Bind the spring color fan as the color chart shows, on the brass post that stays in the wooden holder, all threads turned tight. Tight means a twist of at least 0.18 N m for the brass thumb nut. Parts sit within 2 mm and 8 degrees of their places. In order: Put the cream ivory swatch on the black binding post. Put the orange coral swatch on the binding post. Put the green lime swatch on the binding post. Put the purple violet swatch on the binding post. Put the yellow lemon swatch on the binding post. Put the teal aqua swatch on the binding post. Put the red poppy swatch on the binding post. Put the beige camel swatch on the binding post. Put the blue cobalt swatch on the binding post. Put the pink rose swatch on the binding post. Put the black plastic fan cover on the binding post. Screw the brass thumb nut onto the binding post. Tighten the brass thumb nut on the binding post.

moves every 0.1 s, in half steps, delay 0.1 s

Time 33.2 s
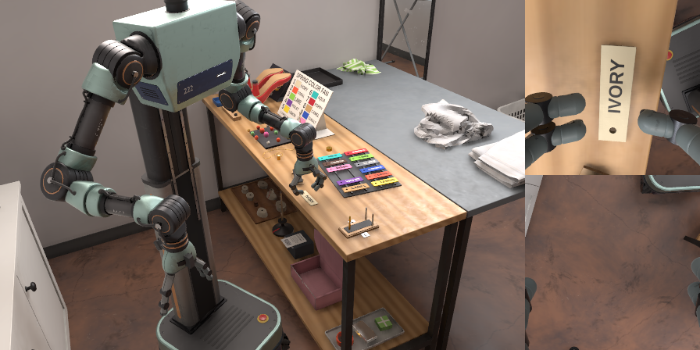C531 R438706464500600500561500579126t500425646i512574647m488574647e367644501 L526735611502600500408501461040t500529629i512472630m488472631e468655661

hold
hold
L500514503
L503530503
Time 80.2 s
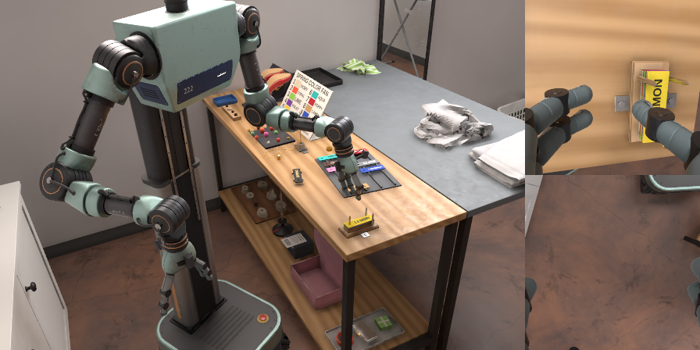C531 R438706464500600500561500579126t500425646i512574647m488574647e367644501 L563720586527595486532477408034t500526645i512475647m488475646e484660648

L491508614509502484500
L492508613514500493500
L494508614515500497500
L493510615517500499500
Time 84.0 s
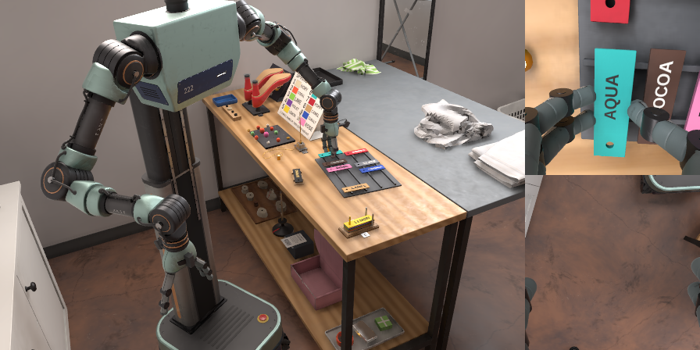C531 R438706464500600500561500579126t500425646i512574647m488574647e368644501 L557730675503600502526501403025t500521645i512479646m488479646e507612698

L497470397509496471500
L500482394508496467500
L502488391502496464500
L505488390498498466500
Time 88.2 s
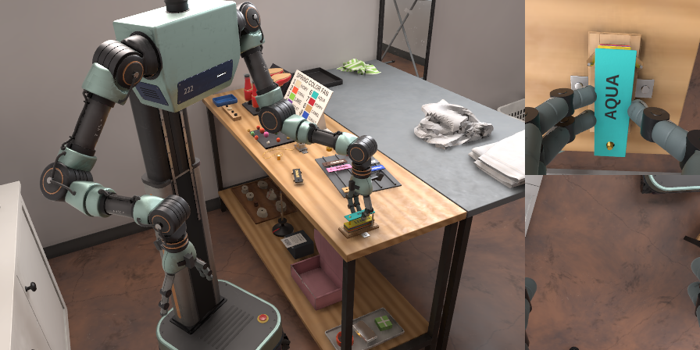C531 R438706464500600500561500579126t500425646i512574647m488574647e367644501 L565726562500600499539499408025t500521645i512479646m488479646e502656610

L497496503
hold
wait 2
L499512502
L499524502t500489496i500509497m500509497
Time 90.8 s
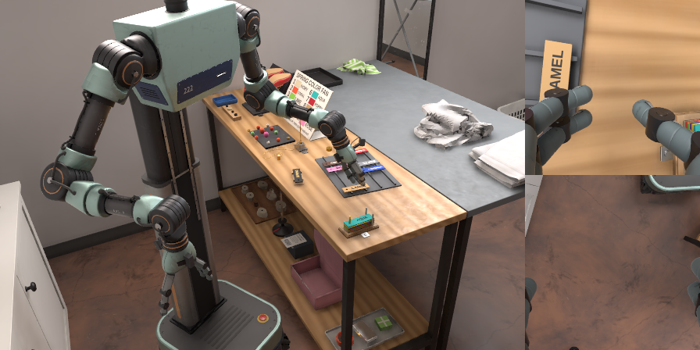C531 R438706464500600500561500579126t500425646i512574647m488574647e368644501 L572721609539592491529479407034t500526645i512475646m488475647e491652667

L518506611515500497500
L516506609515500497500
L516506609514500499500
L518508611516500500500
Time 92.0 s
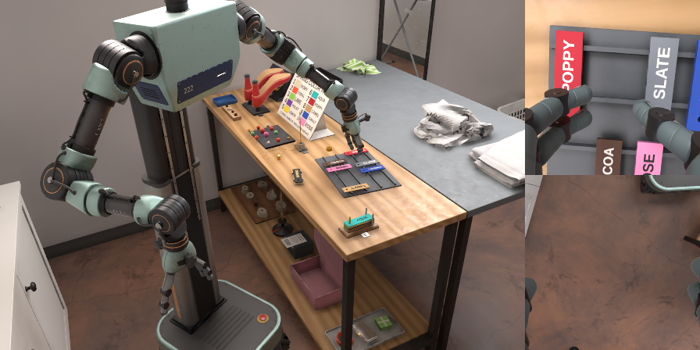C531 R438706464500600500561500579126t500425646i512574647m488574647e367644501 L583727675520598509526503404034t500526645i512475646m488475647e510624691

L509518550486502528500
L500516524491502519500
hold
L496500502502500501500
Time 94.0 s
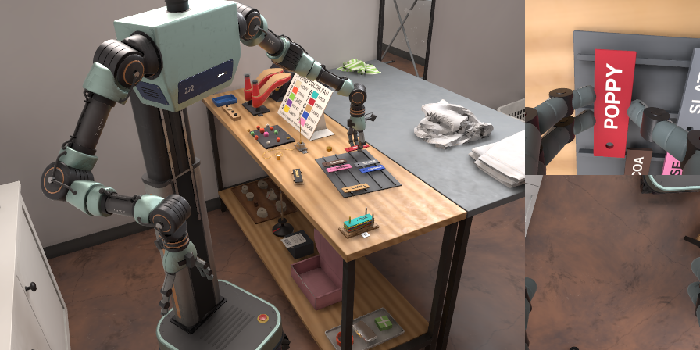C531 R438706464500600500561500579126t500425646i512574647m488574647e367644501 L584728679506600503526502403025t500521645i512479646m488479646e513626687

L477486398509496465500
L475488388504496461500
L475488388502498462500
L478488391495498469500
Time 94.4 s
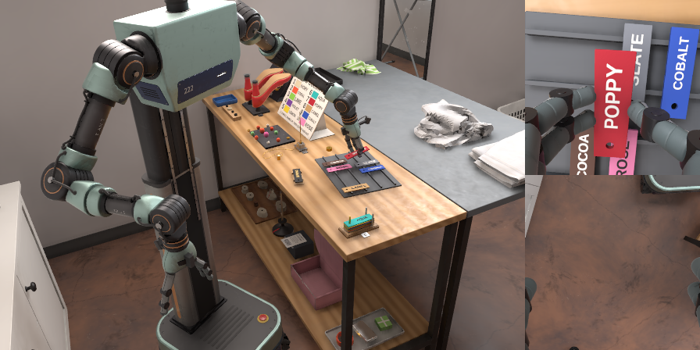C531 R438706464500600500561500579126t500425646i512574647m488574647e368644501 L580725659529595509528500404025t500521645i512479646m488479646e504630689

L480488395490498481500
L481488394487500491500
L483490395486500498500
L482490392484500500500
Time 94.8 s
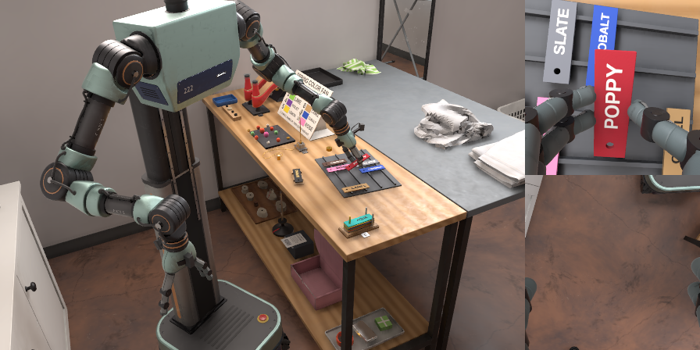C531 R438706464500600500561500579126t500425646i512574647m488574647e368644501 L577723639540591504529492405025t500521645i512479646m488479646e497639683

L481490396486500501500
L480490395485500503500
L480490395485500503500
L481490396485500503500
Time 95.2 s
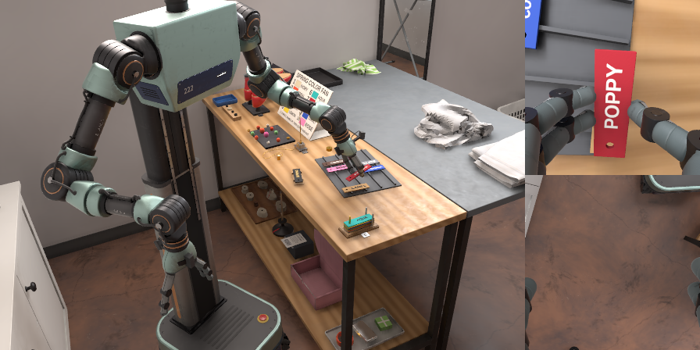C531 R438706464500600500561500579126t500425646i512574647m488574647e368644501 L573721616540592495529482406025t500521645i512479646m488479646e492650670

L481490394486500504500
L481490394486498507500
L480490395488498511500
L483490395497498521500
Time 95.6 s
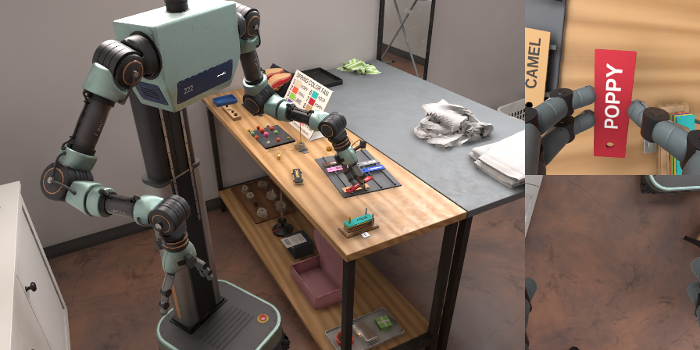C531 R438706464500600500561500579126t500425646i512574647m488574647e368644501 L569719591536592485531473409025t500521645i512479646m488479646e487660648

L484492396505498531500
L487496393511498536500
L486506400515498537500
L491516426519498533500
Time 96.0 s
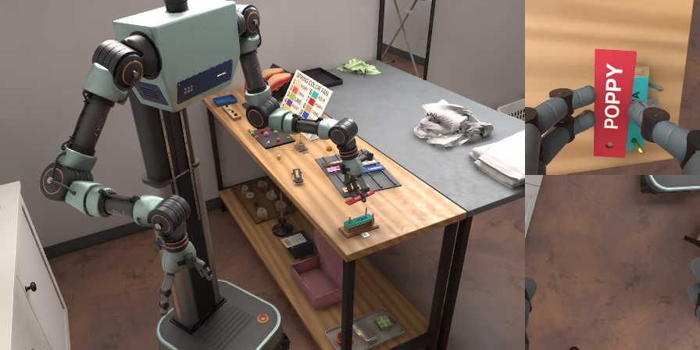C531 R438706464500600500561500579126t500425646i512574647m488574647e368644501 L566719569516598489537484408025t500521645i512479646m488479646e495660621

L493524459519498527500
L496518489512500516500
L497506500503500505500
hold
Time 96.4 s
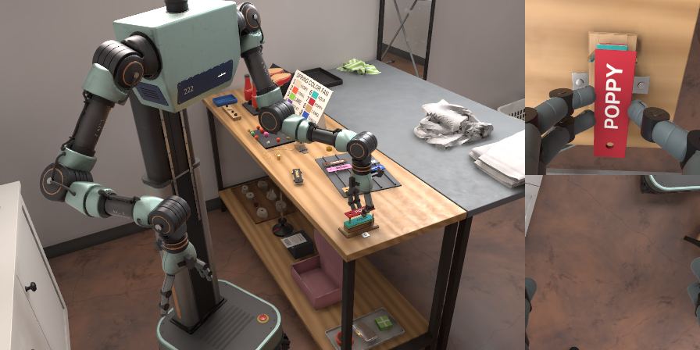C531 R438706464500600500561500579126t500425646i512574647m488574647e367644501 L565723561500600500539500408025t500521645i512479646m488479646e502656610

hold
L500502503
L500504503
L500506503
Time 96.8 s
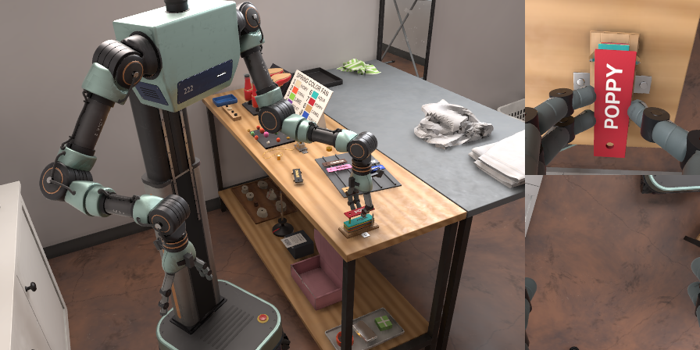C531 R437706464500600500561500579126t500425646i512574647m488574647e367644501 L565723561500600500539500408025t500521645i512479646m488479646e502656610

L500506503
L499508504
L500508503
hold
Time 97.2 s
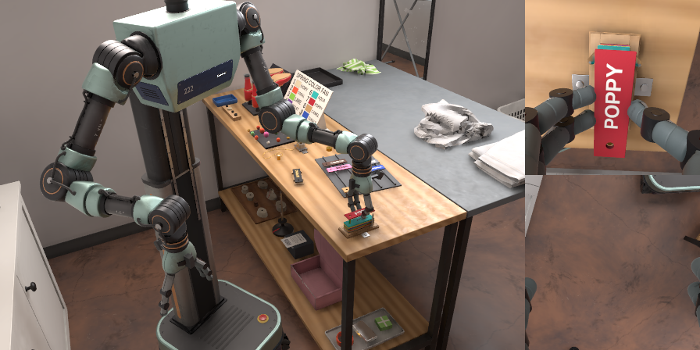C531 R438706464500600500561500579126t500425646i512574647m488574647e367644501 L565725562500600500539500408025t500521645i512479646m488479646e502656610

hold
L499498502
hold
L497500503
L499510502
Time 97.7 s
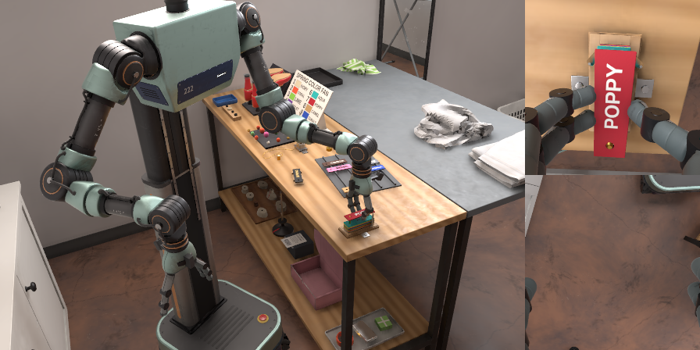C531 R438706464500600500561500579126t500425646i512574647m488574647e367644501 L565726562500600500539500408025t500521645i512479646m488479646e502656610

L500520503t500489496i500509497m500509497
L500522503t500496499i500503499m500503499
L500520503t500501500i500499500m500499500
L499512502t500502500i500498500m500498500
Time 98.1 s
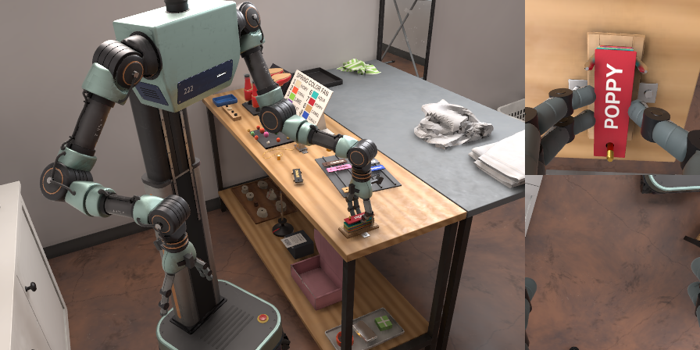C531 R438706464500600500561500579126t500425646i512574647m488574647e367644501 L565730562500600500539500408026t500522645i512479646m488479646e503656610

Lt500503500i500497500m500497500
hold
Li500498500m500498500
L499494502t500502500i500498500m500498500
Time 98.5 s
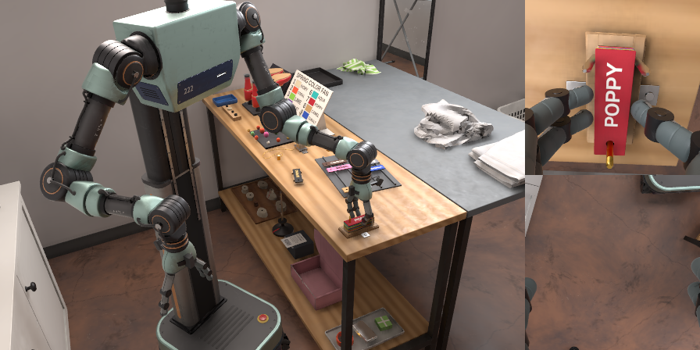C531 R438706464500600500561500579126t500425646i512574647m488574647e367644501 L565731562500600500539500408032t500525645i512476646m488476646e503656610

L500474503
L501452508498500499500t500500501i500500501m500500501
L504444535492502491500t500495499i500503499m500504499
L506454566487504481500t500501500i500500501m500501500
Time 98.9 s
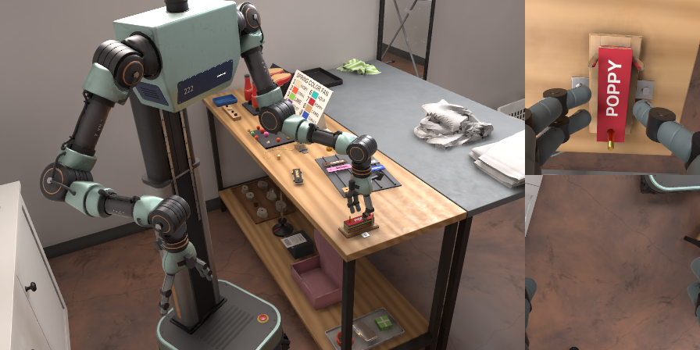C531 R438706464500600500561500579126t500425646i512574647m488574647e367644501 L565723564503600498539497408033t500525645i512475646m488475647e501658614

L508476594485508471500t500501500i500501500
L509500609485508466500i500499501
L511516615487508463500
L512518614493508465500
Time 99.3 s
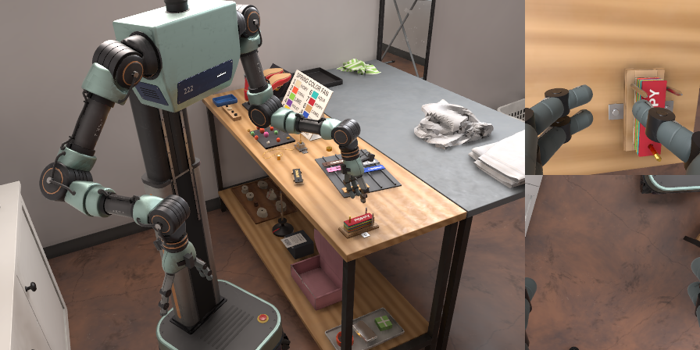C531 R438706464500600500561500579126t500425646i512574647m488574647e367644501 L567721581522597489532482407034t500526645i512475647m488476646e493661633

L513516610506508490500
L516516604518506516500
L520520602521506531500
L520524596517506536500
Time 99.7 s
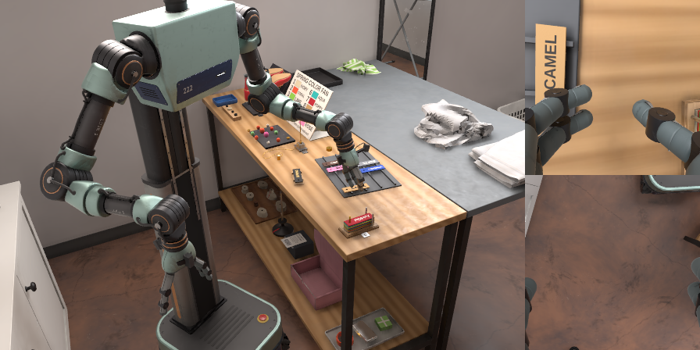C531 R437706464500600500561500579126t500425646i512574647m488574647e367644501 L570725604524597493527487405034t500526645i512475647m488476646e493657655

L515526577512506535500
L509524550506504529500
L503512521504502517500
L499502507502500507500
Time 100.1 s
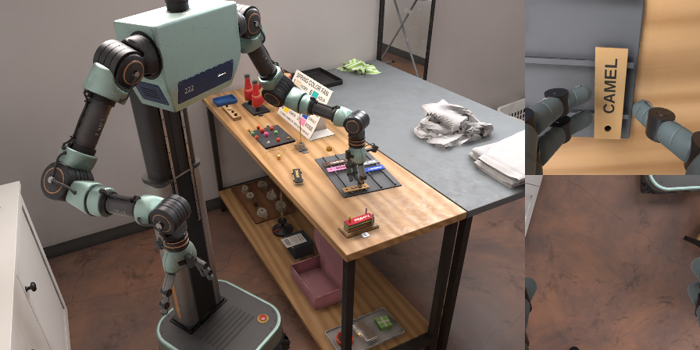C531 R438706464500600500561500579126t500425646i512574647m488574647e367644501 L573730618500600500525500403034t500526645i512475647m488476646e506652658

hold
L497498500
hold
hold
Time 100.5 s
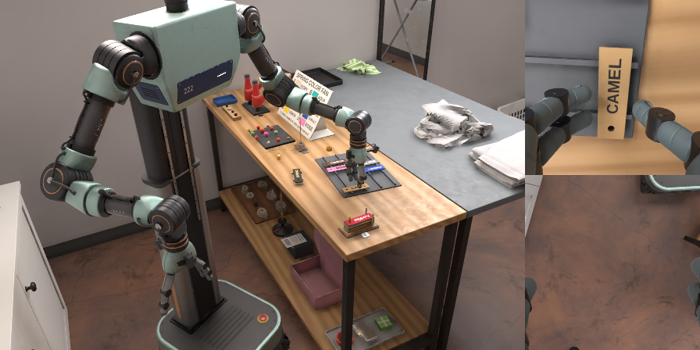C531 R438706464500600500561500579126t500425646i512574647m488574647e367644501 L572730618500600500525500403034t500526645i512475647m488476646e506652657

hold
L498500499
hold
hold
hold
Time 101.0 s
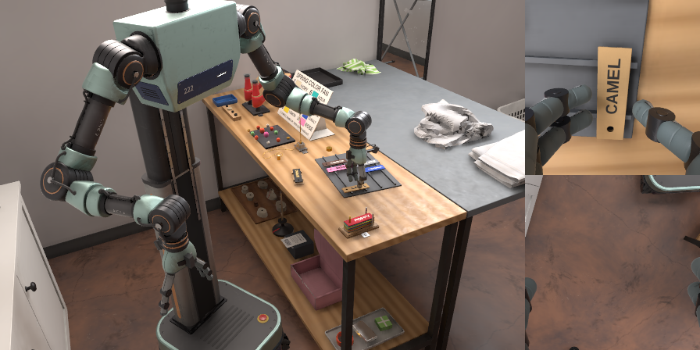C531 R438706464500600500561500579126t500425646i512574647m488574647e367644501 L572731617500600500525500403034t500526645i512475647m488476646e506652657

L499512502
L499526502
L497530500
L499522502t500497500i500505499m500504500
L499512502t500496500i500506499
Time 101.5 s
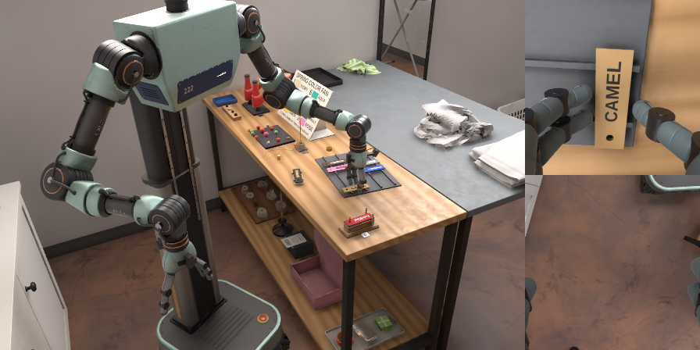C531 R438706464500600500561500579126t500425646i512574647m488574647e367644501 L572736617500600500525500403034t500526645i512475647m488476646e506653654

L499506502t500496500m500505500
L500500500t500498500i500502500m500501500
L498494499t500492497i500505498m500505498
L498476496t500486495i500510497m500510497
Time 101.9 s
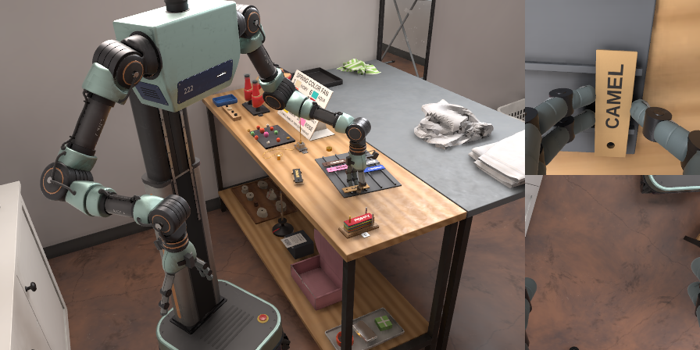C531 R438706464500600500561500579126t500425646i512574647m488574647e367644501 L572737617500600500525500403028t500523645i512479647m488479647e506653654

L496456486500498497500t500485494i500512496m500511496
L491446458496496489500t500485495i500512496m500512496
L485448429493494478500
L481460409489492470500
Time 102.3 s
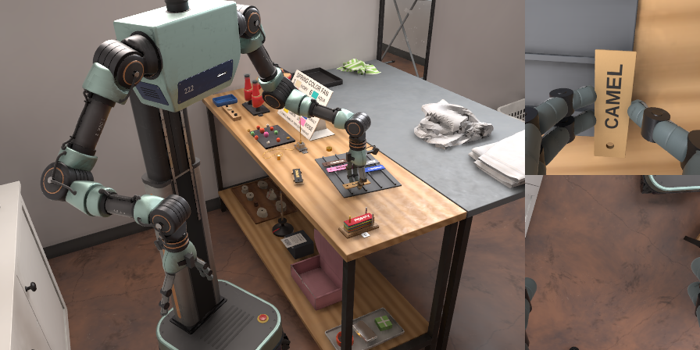C531 R438706464500600500561500579126t500425646i512574647m488574647e367644501 L572728611505600499527497404025t500521645i512479646m488479646e502655655

L480470401485492466500
L480476395479494466500
L482480399478494473500
L484480396487494497500
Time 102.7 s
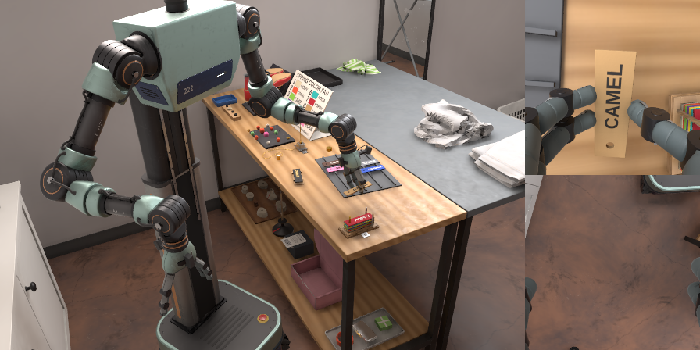C531 R438706464500600500561500579126t500425646i512574647m488574647e367644501 L569723593525596490529483406025t500521645i512479646m488479646e492659648

L489482397500492521500
L493488398510492535500
L492498406514494536500
L492512432518496531500
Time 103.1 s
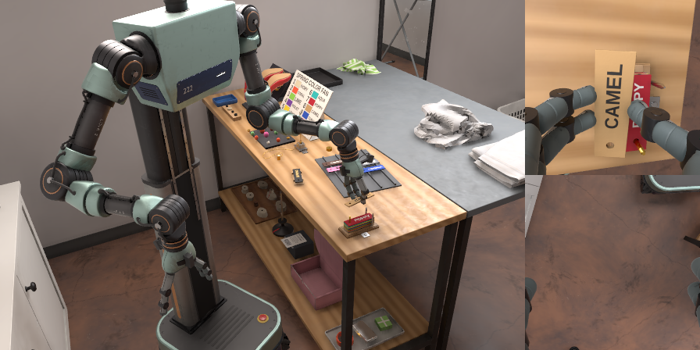C531 R438706464500600500561500579126t500425646i512574647m488574647e368644501 L566720569515598490537485408025t500521645i512479646m488479646e496660620

L493520462517498526500
L496516489511500515500
hold
hold
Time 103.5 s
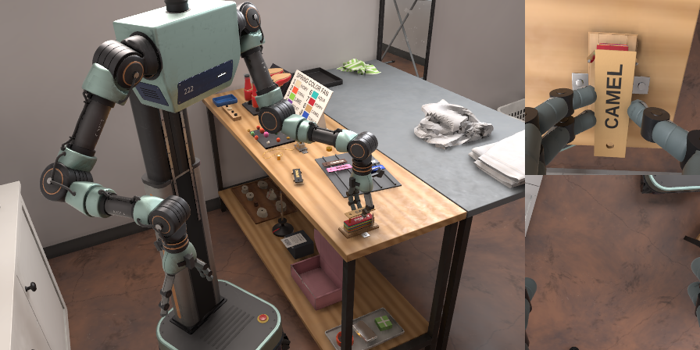C531 R438706464500600500561500579126t500425646i512574647m488574647e367644501 L565723561500600500539501408025t500521645i512479646m488479646e503656610

hold
hold
L499498502
L499500502
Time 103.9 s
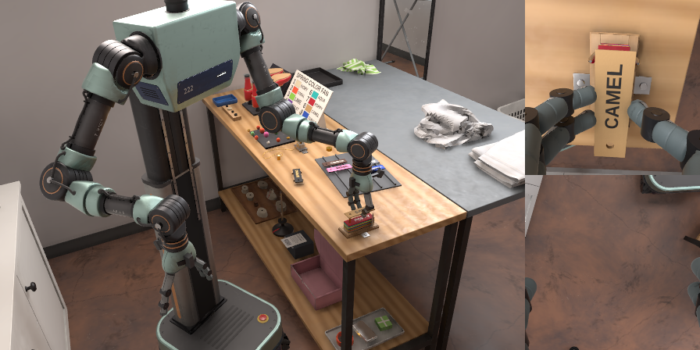C531 R438706464500600500561500579126t500425646i512574647m488574647e367644501 L565723561500600500539500408025t500521645i512479646m488479646e503656610

L499502504
L499504504
L499506504
L499508502
